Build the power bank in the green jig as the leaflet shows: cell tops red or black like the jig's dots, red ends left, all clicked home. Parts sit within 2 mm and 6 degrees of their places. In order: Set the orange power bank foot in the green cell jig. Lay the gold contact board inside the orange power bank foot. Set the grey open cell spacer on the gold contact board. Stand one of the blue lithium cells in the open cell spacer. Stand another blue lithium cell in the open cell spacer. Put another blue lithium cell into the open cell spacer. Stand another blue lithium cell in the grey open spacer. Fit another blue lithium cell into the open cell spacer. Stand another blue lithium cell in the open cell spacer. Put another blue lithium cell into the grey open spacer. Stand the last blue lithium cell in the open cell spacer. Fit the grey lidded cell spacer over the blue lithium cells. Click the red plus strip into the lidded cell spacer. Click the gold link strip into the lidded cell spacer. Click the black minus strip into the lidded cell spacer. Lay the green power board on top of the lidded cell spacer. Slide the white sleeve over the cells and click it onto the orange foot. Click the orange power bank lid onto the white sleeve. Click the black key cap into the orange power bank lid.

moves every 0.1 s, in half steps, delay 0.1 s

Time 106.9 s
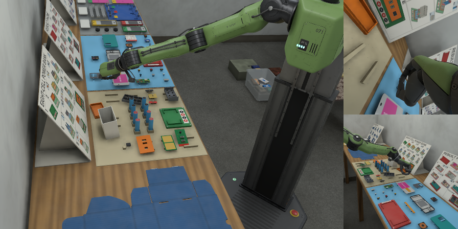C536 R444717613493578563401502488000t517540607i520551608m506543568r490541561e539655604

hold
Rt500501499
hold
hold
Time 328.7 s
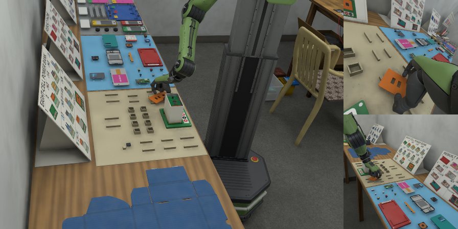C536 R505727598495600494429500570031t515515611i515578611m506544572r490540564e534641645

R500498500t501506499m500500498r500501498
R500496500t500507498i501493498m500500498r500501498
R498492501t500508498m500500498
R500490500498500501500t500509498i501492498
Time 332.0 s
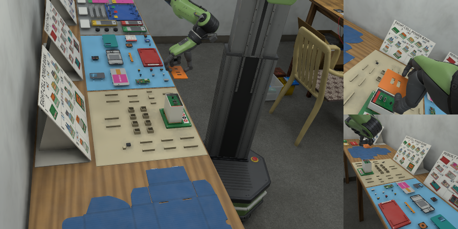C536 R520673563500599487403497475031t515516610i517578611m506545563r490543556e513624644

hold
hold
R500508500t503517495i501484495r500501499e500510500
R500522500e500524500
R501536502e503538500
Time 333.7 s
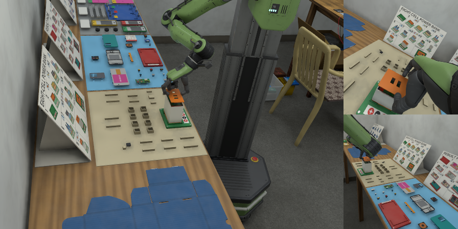C536 R520700563500599486403497475031t516516610i515578611m506545563r490544555e513652644

R500502500
hold
hold
R501510502502500499500
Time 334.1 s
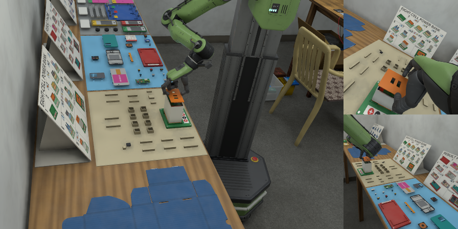C536 R519700563500599486403497475031t516516610i515578611m506545563r490544555e513652644

R501520502502500496500
R501522502502500496500
R500518500
R500512500
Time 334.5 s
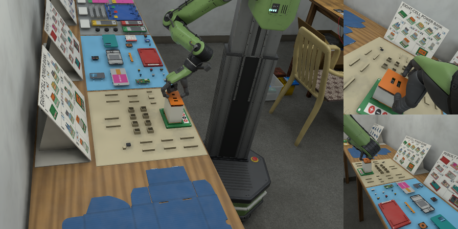C536 R520704563502599488403499475031t516516610i515578611m506545563r490544555e515653645

R500506500t500515496i502486496
R500504500500500500500t500506499i501494499
Rt500500501i500500501
Rt500498503i500502503
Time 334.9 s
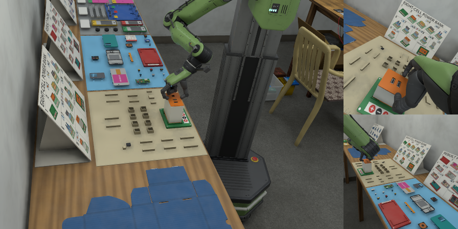C536 R520705563503599488403500474031t516516610i516578611m506545563r490544555e515654645

hold
hold
hold
R500494500
R500486500t499500498m500499508r500497507
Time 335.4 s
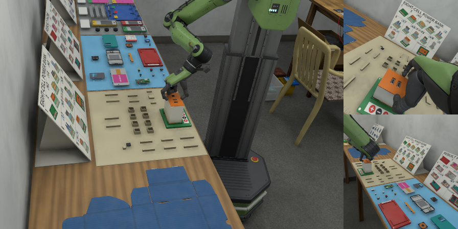C536 R520705563503599488403500474034t516513613i515580614m506545563r490544555e515654645

R500488500500500503500t499504498i500496499m500499510r500497509
R502494499500500500500t499505498i500495499m500499507r500498507
Rt501503495i501497494m500500505r500499505
Rt501505497i500498498
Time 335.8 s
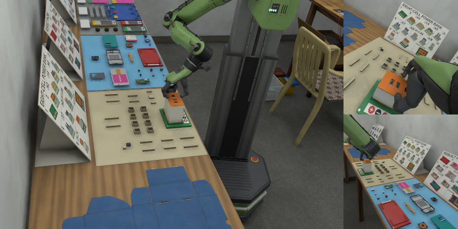C536 R520703563502599488403499475028t515517611i515576613m506543572r490541563e515653645

R500500500t500504499i500497499m500500501r500500501
Rt500500498i500499498m500500501r500500501
Rt500499498i500500497
Rt501498498
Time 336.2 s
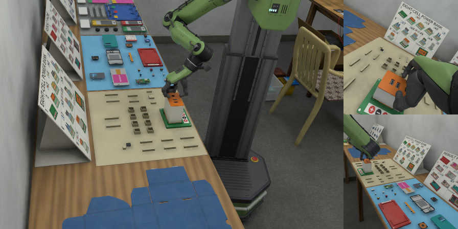C536 R520704563502599488403499475024t516520608i516574609m506543574r490540565e515654645

Rt501502499i501498499
Rt501506499i502491498m500500498r500500498
Rt500503500i500498500m500501500r500501500
Rt500506499i500495499m500500499r500500499
Rt500497500i499502501m500500501r500500501
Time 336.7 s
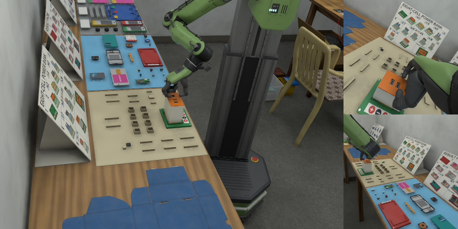C536 R520704563502599488403499475019t517522606i518570607m506543573r490540565e515654645

R500500500t500499500i500498500
R500506500i499502501
R500516500500502497500i500501500
R500518500502502496500
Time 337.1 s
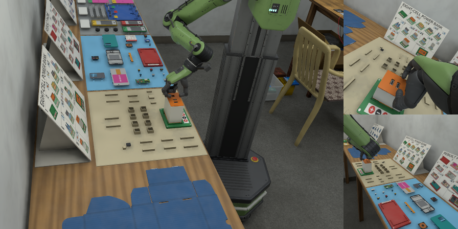C536 R520704563502599488403499475019t517522606i517569607m506543574r490540566e515654645

R497516500
R497514500502498499500
R496518501i500500501
hold
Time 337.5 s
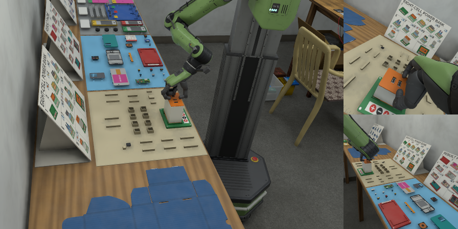C536 R520707563504599488403501475019t517523605i517571606m506543574r490540566e517655645

Rt500500502
R494508499i499500503
R496502501t500498502i499502503
R497494500500502500500t500497502i499502503
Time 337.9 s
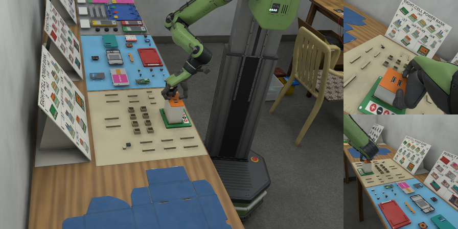C536 R520707563504599488403501475019t517523606i517571607m506543574r490540566e517655645

R500490500498502501500i499503503
R500490500
Ri500500499
Rt500500499
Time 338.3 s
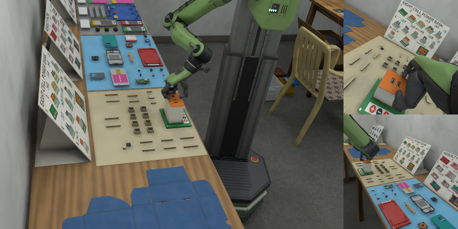C536 R520705563503599488403500475023t517520607i516574610m506543574r490540566e516655645

hold
Ri500500499
R500490500
R499480498500500503500t500503500i500497500
R488476484498498507500t501505500i501495500
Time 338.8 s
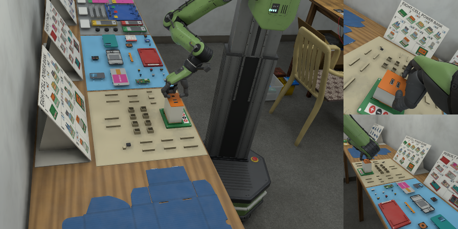C536 R520704563502599488403499476023t517521606i516573608m506543574r490540566e515654645

R471478466497498510500
R455492449499500508500i501495500
R443506436499502508500t500502500i500496500
R438516429499502506500
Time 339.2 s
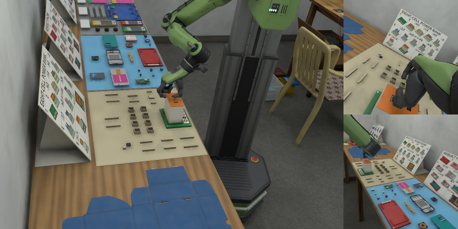C536 R512701554496599486403493475015t518525606i518567608m506543574r490540566e513654639

R436520431498502504500t500502500
R436524433t500502500
R436528433t500502499i501496499m500500499
R436532433t500501500i500499500m500500501
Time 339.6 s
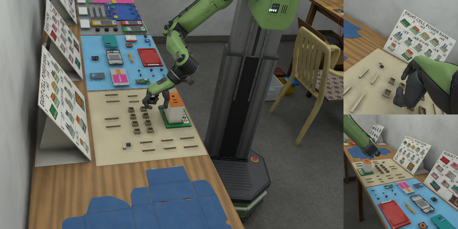C536 R500705541493599486403490476012t517527606i517565608m506543574r490540566e516658628

R437534435499502498500t500502499i500497499m499500500
R438536437498502497500t500501500i499501500m500500501
R441540440498502494500i500501500
R449542451498502494500
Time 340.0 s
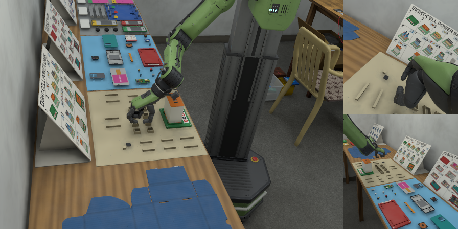C536 R485714525495599486403492478009t517530606i518563607m506543574r490540566e520661613

R459540461496500495500
R472536474496500495500
R483532485498500497500
R491518495
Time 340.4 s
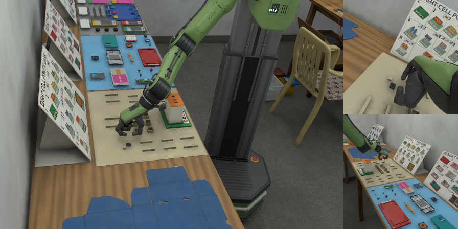C536 R477723516500599484402496478009t517530606i518564608m506543575r490540566e524661600

R497506500497500500500
hold
hold
hold
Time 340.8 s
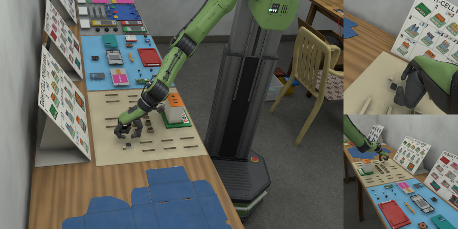C536 R477725516500599483402496478009t517530606i518564608m506543575r490540566e525661599

hold
R503510490500500497500
R504520482501500494500
R503522485
R501518494500498497500
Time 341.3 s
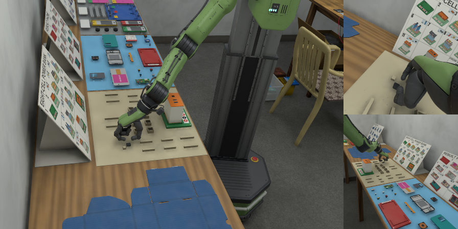C536 R477727514502599483402498478009t517530606i518564608m506543575r490540566e526661595

R500514500
R500510503
hold
R500502500
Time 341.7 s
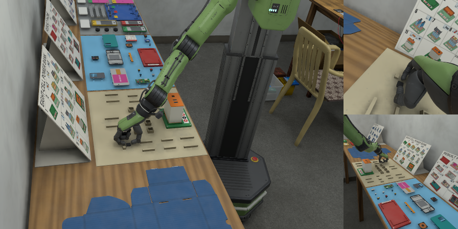C536 R477730514504599484403500477009t517530606i518564608m506543575r490540566e527661593

Rt500504500i500496500
Ri500495500
hold
Rt500503500i500495500
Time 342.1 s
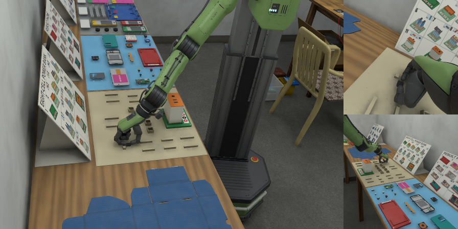C536 R477731514504599484403500477005t517532606i518562608m506543575r490540566e527661593

Rt500499500i500498499m500500499
Rt501502498i501496497m500500498r500500498
Rt501505497i501494496m500500497r500500497
Rt501506497m500500497
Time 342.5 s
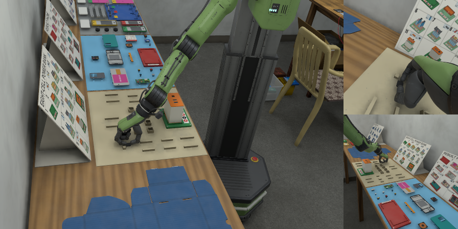C536 R477730514504599483403500477005t517532606i518560608m506543574r490540566e527661593

R502498499t500507497i501493498m500500497r500500497
R502494499i501493497m500500497r500500497
R500486500498502501500m500500497
R498476501500502503500m500500497r500500497
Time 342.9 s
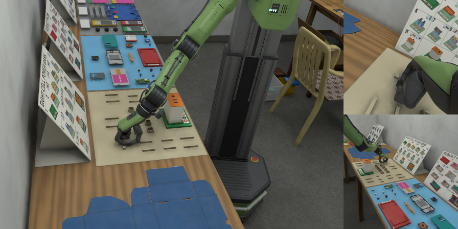C536 R477730513504599483403500477004t518532607i518560608m507543570r490540562e527661593

R501472502501502502500
R503480500501502502500m500500497r500501497
R500492500
Rm500500497r500501498
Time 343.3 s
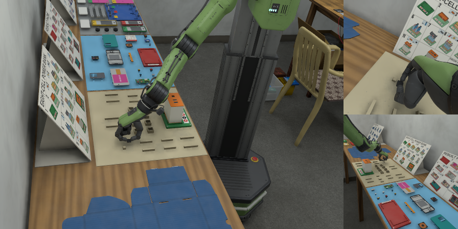C536 R477725514502599483402498479004t518532607i518560608m507543567r490540559e526661595

hold
R501498502
R506490508t500507496m500501499r500501499
R512480516500500503500
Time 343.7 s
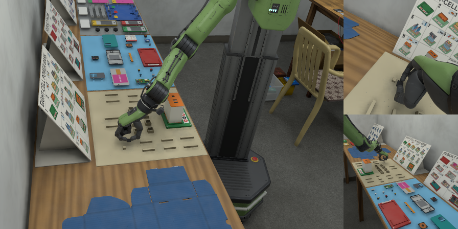C536 R477725514502599484402498479004t518532607i518560608m507544564r490541557e526661596

R522474528501500504500
R532470541499500506500
R539466553498500507500
R545462561496500505500
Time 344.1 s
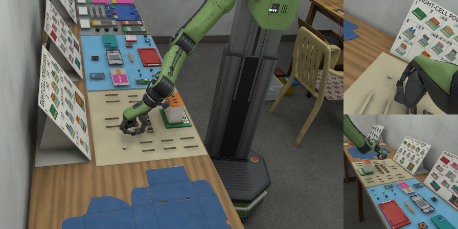C536 R481720518499599484402496479005t518532607i518560608m507544563r490542556e523662605

R552462566496498505500
R554464570498498504500
R554466572497498502500
R554468572
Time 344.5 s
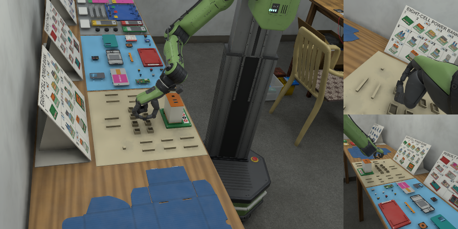C536 R492711534494598481403490478005t518532607i518560608m507544563r490542556e517659624

R555470571500498500500
R556472573499498498500
R555474574500498497500
R555478574502498496500
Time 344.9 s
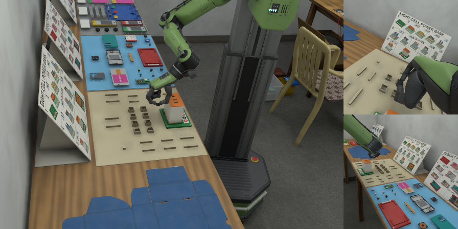C536 R503703550494598479403489477005t518532607i518560608m507544563r490542556e510650637

R551484569502500493500
R546494563504500492500
R533508545503500490500
R520518530501500492500
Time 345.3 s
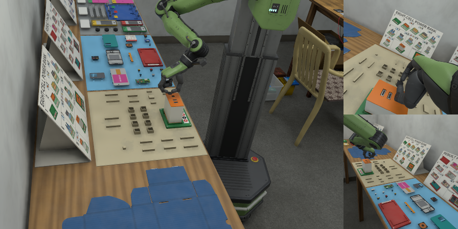C536 R515699565498598480403493476005t518532607i518560608m507544563r490542556e505640645

R511514514
R505506504502500499500
R503502500
hold
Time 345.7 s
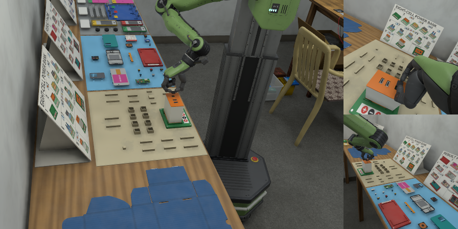C536 R517702569502598481403497476005t518532607i518560608m507544563r490542556e505639648

R500502500
R502508499502502499500
R503514498503504498500
R502514499
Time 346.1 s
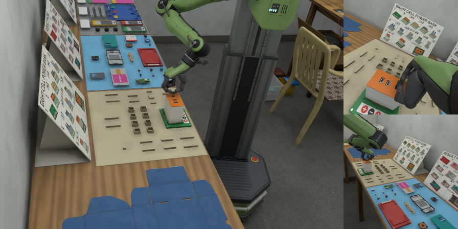C536 R518703569502598481403498477005t518532607i518560608m507544563r490542556e506641648

R500512500502500499500
R500508500502500499500
R500506500
R500506500
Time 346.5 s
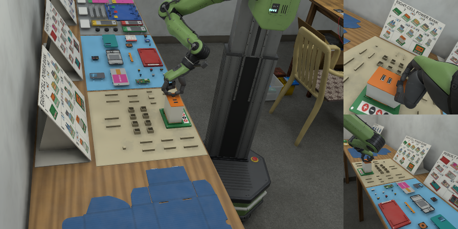C536 R518705569503598483403499478005t518532607i518560608m507544563r490542556e509644649

R500508500
R500510500502500499500
hold
R497508500
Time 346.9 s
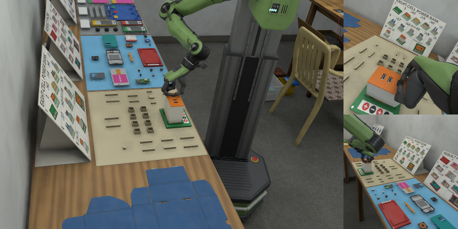C536 R518706569504598483402500478005t518533606i518561608m507544563r490542556e510645649

R497506500
R497500500500500500500
R497496500
hold
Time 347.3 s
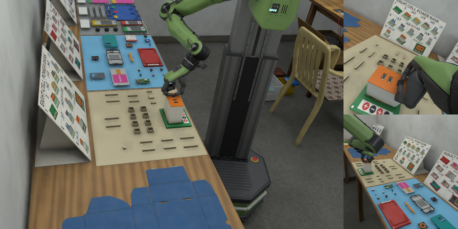C536 R518706569504598483403500478005t518533606i518561608m507544563r490542556e510645649

R500496500500500500500
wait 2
Rt500505497i501494497r500501500
Rt500502499i500498499r500501500
Rt500499500i500501500r500499500
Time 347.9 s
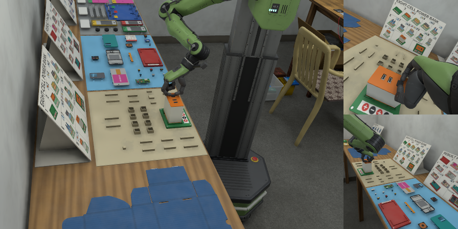C536 R518706569504598483403500478005t517533606i518560608m507544563r490543556e509645649

Rt500497500i500502500r500499500
Rt500496500i499504500
Rt500498500m500499503r500499503
Rm500500506r500499505
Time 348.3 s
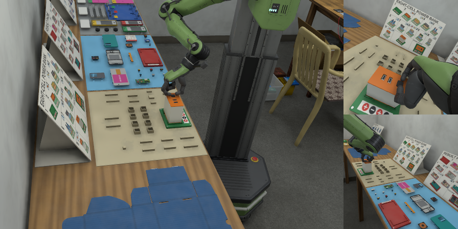C536 R518706569503598483403500478008t517530606i518562608m507544563r490542556e509645649

Rm500500506r500498506
R500498500i500500499m500500506r500499506
R500490500498500501500m500500505r500500505
R501480502500500503500t500496500i500504499m500500504r500500504
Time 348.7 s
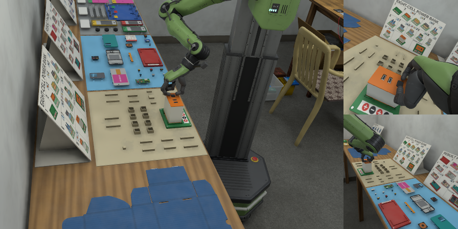C536 R518706569503598483403500478009t517530606i517564608m507544570r490540562e509645649

R506474505505496506500t499494500i499506500
R512474509512490509500
R519478511519488508500m500500501
R521484514523486507500
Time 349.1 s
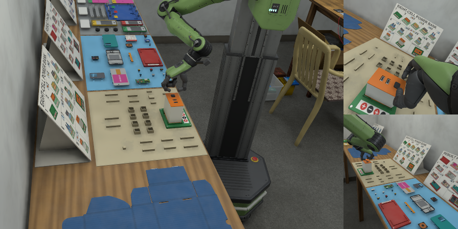C536 R519701570500599487403496474017t517525606i517569608m507544574r490540566e508644648

R521488514528488506500
R520492512529490505500
R520494512524488502500
R517496512520486500500
